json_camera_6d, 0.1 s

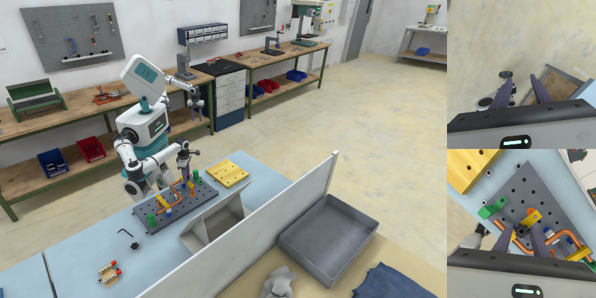R -228 184 1568, 2 83 56, -16 55 -82, 45. L -220 -245 2096, 2 83 56, 99 7 -13, 50. Base. Camera 1147, -2 -83 -56
{"right": {"position": [-0.228, 0.184, 1.568], "rotation": [0.987, 0.076, -0.142, -0.161, 0.550, -0.819], "gripper": 0.045}, "left": {"position": [-0.220, -0.245, 2.096], "rotation": [0.150, -0.553, 0.820, 0.989, 0.069, -0.134], "gripper": 0.050}, "base": [0.000, 0.000, 0.000]}

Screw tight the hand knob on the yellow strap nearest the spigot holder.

{"right": {"position": [-0.229, 0.184, 1.568], "rotation": [0.941, -0.202, 0.272, 0.338, 0.518, -0.786], "gripper": 0.045}, "left": {"position": [-0.220, -0.245, 2.096], "rotation": [0.150, -0.553, 0.820, 0.989, 0.069, -0.134], "gripper": 0.050}, "base": [0.000, 0.000, 0.000]}
